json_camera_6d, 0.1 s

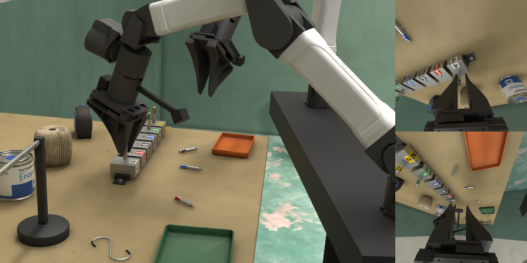R 19 -89 1257, -39 89 -25, 83 21 -52, 24. L -139 32 1136, -34 83 44, -47 26 -84, 18. Camera 461, 4 -95 -32
{"right": {"position": [0.019, -0.089, 1.257], "rotation": [0.405, 0.407, 0.819, 0.829, 0.214, -0.517], "gripper": 0.024}, "left": {"position": [-0.139, 0.032, 1.136], "rotation": [0.812, 0.497, -0.307, -0.475, 0.255, -0.842], "gripper": 0.018}}

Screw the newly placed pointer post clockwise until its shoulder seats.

{"right": {"position": [0.019, -0.089, 1.257], "rotation": [0.407, 0.405, 0.819, 0.829, 0.214, -0.517], "gripper": 0.024}, "left": {"position": [-0.135, 0.030, 1.140], "rotation": [0.927, 0.370, 0.053, -0.087, 0.351, -0.932], "gripper": 0.018}}
